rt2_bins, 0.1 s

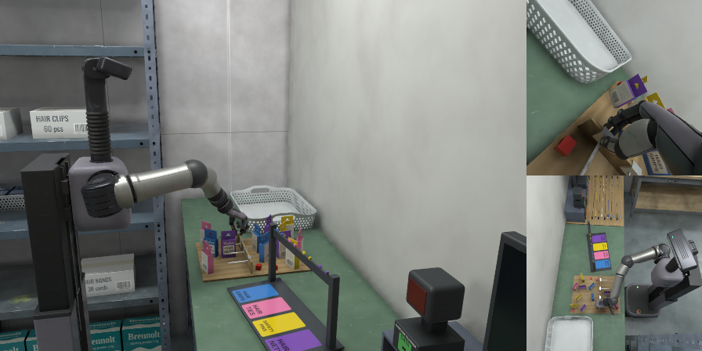R 516 203 58, 0 1 -100, 100 2 0, 7, tips 13 29 104, 21 49 106, 5 49 105, -8 34 52. Base. Camera 254 -1393 721, 21 94 -26, 98 -22 1

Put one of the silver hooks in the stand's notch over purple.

0 128 128 138 128 128 128 255 128 128 128 128 128 128 128 128 128 128 128 128 128 128 128
